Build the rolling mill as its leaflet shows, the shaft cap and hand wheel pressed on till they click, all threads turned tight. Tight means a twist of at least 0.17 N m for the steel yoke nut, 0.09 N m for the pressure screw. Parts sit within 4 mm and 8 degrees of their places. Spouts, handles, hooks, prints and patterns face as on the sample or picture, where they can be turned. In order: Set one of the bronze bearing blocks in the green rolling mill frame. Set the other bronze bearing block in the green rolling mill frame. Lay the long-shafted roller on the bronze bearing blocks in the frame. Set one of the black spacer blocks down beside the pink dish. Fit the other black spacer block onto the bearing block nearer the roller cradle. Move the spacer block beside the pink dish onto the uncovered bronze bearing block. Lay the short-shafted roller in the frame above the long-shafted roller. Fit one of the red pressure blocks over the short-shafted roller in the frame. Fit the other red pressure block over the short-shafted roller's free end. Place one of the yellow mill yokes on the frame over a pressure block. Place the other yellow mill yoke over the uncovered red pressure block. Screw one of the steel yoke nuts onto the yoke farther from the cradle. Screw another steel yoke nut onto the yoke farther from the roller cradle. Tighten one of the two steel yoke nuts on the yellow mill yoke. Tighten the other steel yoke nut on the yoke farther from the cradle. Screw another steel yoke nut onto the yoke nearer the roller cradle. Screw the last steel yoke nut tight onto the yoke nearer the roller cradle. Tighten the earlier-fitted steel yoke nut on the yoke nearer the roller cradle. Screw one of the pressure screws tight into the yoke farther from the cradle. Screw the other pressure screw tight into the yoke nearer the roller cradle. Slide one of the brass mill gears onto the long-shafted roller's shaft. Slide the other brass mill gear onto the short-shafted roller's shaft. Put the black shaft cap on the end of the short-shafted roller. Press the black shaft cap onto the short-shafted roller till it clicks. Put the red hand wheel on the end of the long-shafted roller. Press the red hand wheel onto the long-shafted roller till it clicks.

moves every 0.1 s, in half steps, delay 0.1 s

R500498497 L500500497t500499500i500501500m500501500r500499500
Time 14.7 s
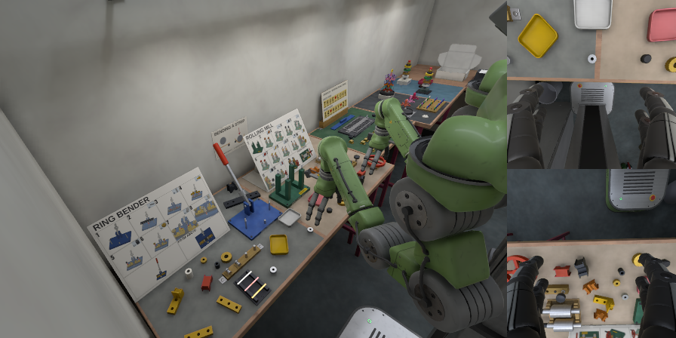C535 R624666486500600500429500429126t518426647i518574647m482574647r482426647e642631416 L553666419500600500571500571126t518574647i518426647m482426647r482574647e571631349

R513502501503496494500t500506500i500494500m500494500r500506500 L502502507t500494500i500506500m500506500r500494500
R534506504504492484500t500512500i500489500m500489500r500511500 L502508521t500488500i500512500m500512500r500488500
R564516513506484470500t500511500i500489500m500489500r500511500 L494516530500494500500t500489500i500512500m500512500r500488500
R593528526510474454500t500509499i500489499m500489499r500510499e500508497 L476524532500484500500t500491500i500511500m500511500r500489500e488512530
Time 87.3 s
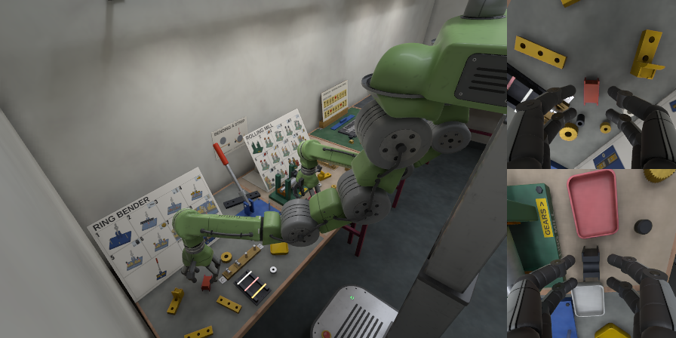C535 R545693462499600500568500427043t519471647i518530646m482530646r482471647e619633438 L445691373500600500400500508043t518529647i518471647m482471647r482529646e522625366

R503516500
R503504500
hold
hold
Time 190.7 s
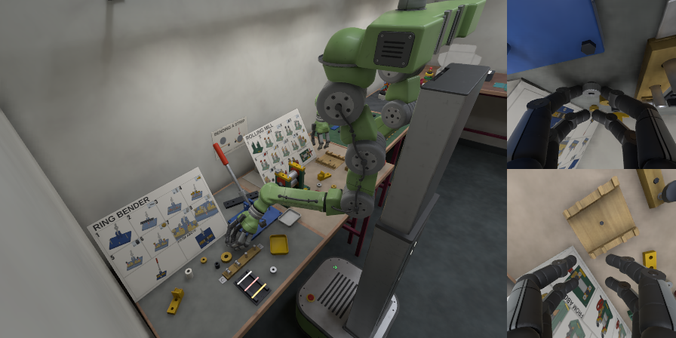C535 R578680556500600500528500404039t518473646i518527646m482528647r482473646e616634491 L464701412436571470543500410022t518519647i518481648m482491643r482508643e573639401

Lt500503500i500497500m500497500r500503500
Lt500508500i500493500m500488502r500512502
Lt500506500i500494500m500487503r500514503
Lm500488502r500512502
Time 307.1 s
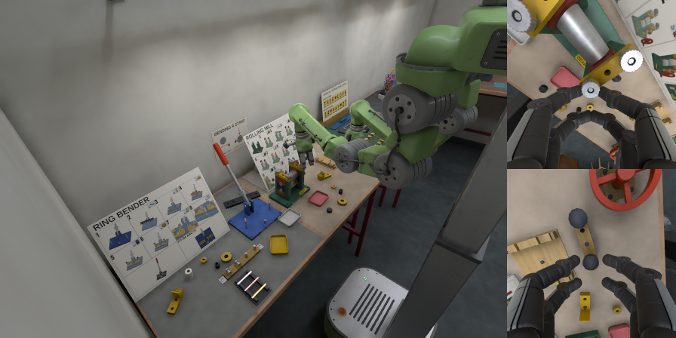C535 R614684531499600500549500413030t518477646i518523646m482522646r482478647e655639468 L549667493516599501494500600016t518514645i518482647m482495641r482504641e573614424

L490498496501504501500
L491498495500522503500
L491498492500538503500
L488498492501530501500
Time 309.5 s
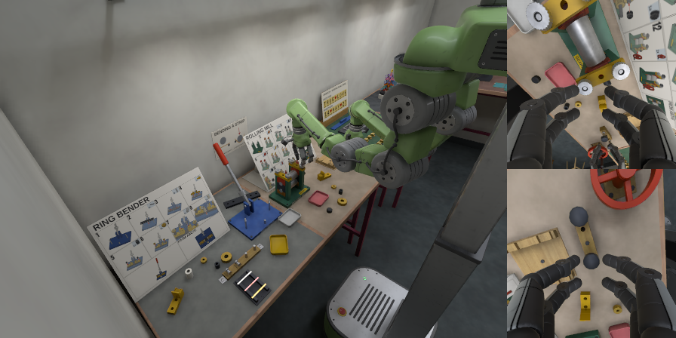C535 R614684531499600500549500413030t518477646i518523646m482522646r482478647e655639468 L545662497515599506463500593034t519525647i518475647m482476646r482524646e571614426

L477498522503390500500
L472498521503390500500
L471500519500392500500
L471498517500392500500
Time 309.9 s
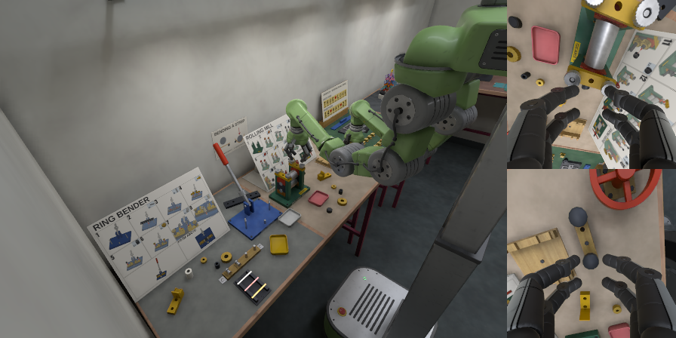C535 R614684531499600500549500413030t518477646i518523646m482522646r482478647e655639468 L540662502506599515408500538034t519525647i518475647m482476646r482524646e571619427

L471498514500390500500
L472498510501394501500
L479498505501414501500
L485500502500438500500
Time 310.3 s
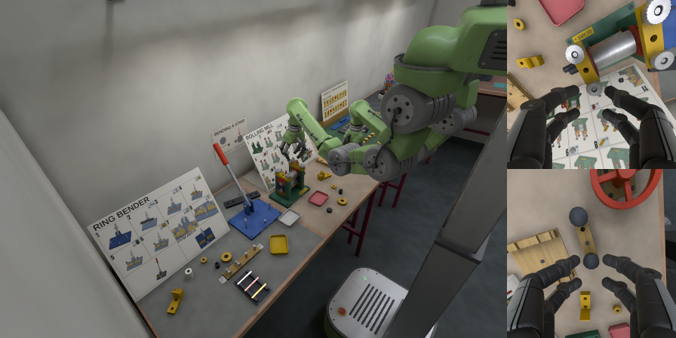C535 R614684531499600500549500413030t518477646i518523646m482522646r482478647e655639468 L533662506493599515408500461034t519525647i518475647m482476646r482524646e570621430

L492510500500466500500
L499520499500488500500
L503520497
L500516497
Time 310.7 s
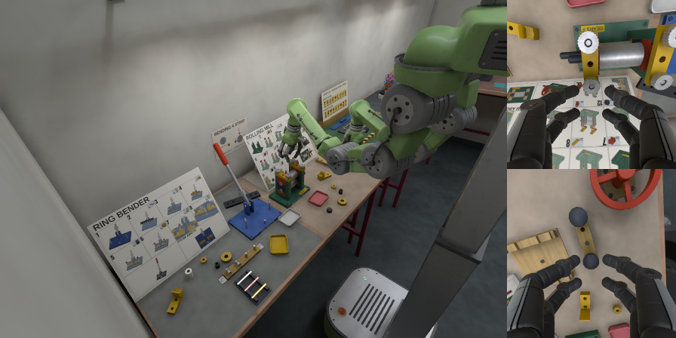C535 R614684531499600500549500413030t518477646i518523646m482522646r482478647e655639468 L531664506489599512423500436034t519525647i518475647m482476646r482524646e570621431

L500510497
L500506497
hold
hold
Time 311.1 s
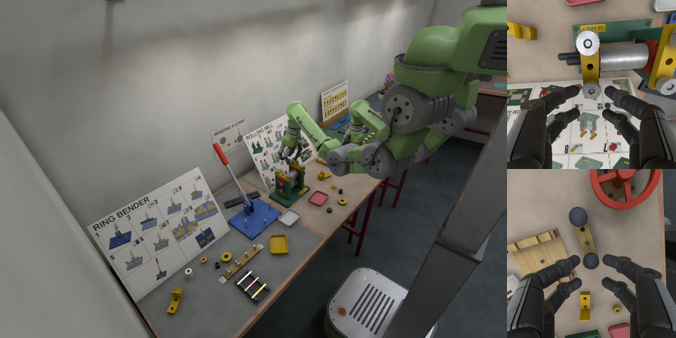C535 R614684531499600500549500413030t518477646i518523646m482522646r482478647e655639468 L531667506489599512423500436034t519525647i518475647m482476646r482524646e570622431

hold
L503498497501498499500t500494500i500506500m500505500r500495500
Lt500489500i500511500m500511500r500489500
Lt500488500i500512500m500512500r500488500
Lt500496498i500506498m500506498r500494498
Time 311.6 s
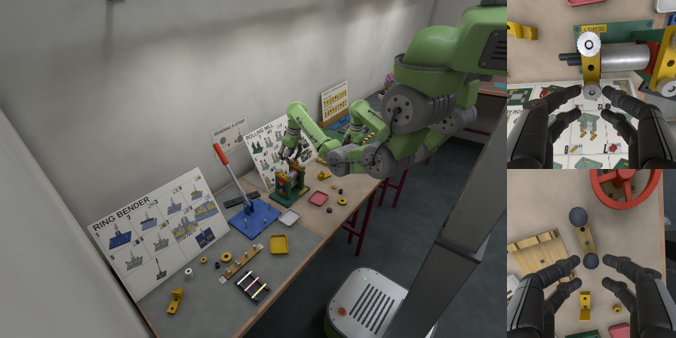C535 R614684531499600500549500413030t518477646i518523646m482522646r482478647e655639468 L531667506490599512424500435024t519520647i518480647m482480647r482520647e570622431

Lt500484492i500523488m500520489r500480489
L501498499501504501500t500473484i500539475m500533478r500467478
L503496500501524501500t500468481i500544470m500535475r500465475
L507496501500544500500t500468480i500544469m500530478r500470478
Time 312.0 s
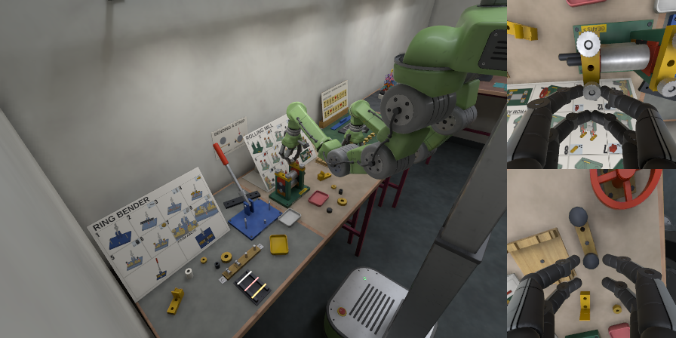C535 R614684531499600500549500413030t518477646i518523646m482522646r482478647e655639468 L531667506490599513423500436017t519517646i518484646m482495641r482505641e570623431

L507496501500554500500t499466480i500546468m500532478r500468478
L507496501500552500500r500468477
L506496500500534500500i500547467
L504496498500514500500m500532477
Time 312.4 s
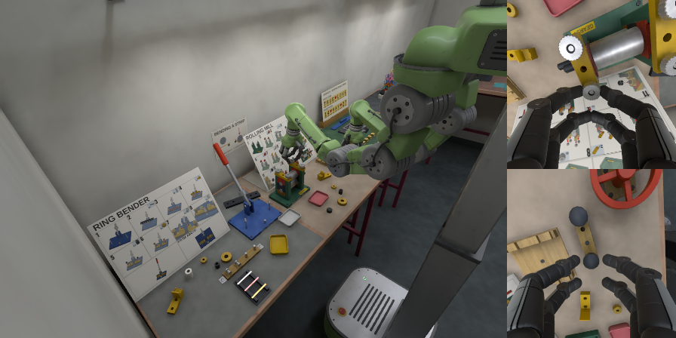C535 R614684531499600500549500413030t518477646i518523646m482522646r482478647e655639468 L532667507495599515406500466017t519516645i518483646m482495641r482505641e570622430

hold
hold
Lt499482492i500527487m500518490r500482490
Lt500501500i500501500m500501500r500499500
Li500499500m500499500r500501500
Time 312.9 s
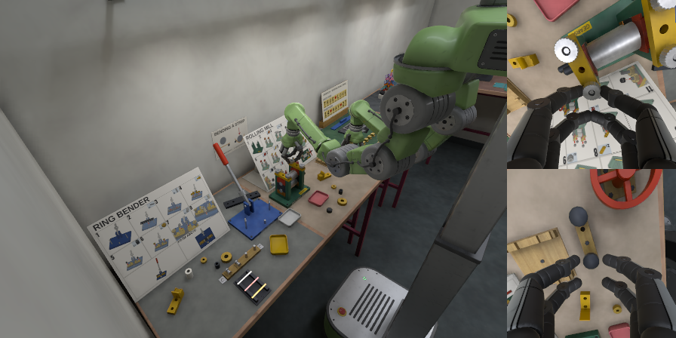C535 R614684531499600500549500413030t518477646i518523646m482522646r482478647e655639468 L532667507496599516404500471018t519517646i518483646m482495641r482505641e570622430

Lt500501500i500499500m500499500
Lt500501499i500499499m500499499r500501499
Li500498500m500498500r500502500
Lt499508500i500491500m500487503r500513503
Lt499516500i500487500m500479504r500521504
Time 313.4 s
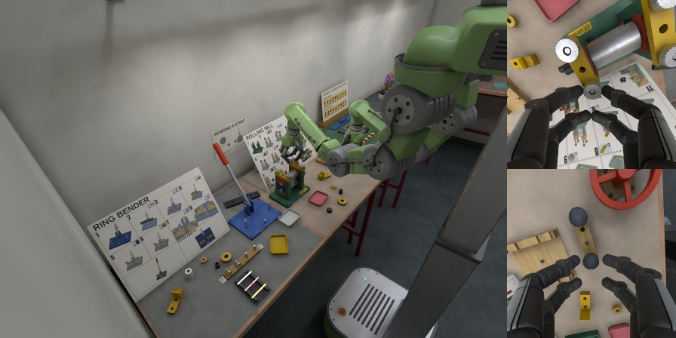C535 R614684531499600500549500413030t518477646i518523646m482522646r482478647e655639468 L533667507496599516404500472024t519520646i518481646m482492642r482508642e569622430

Lt499513501m500480504r500520504
Lt500505501i500493500m500486502r500514502
Lr500508501
Lm500496500
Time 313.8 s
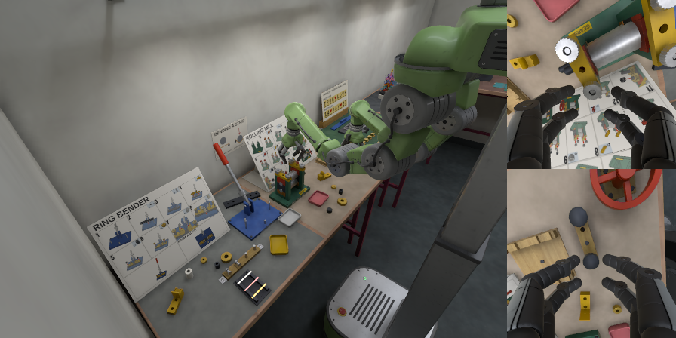C535 R614684531499600500549500413030t518477646i518523646m482522646r482478647e655639468 L533667507496599516404500472049t518534646i518469646m482471646r482528646e569622430

R500498497500496500500 L500490497
R500498497500488500500 L498472496
R501498499500480500500 L491464483501494499500
R501498499501472501500 L479466464500486497500
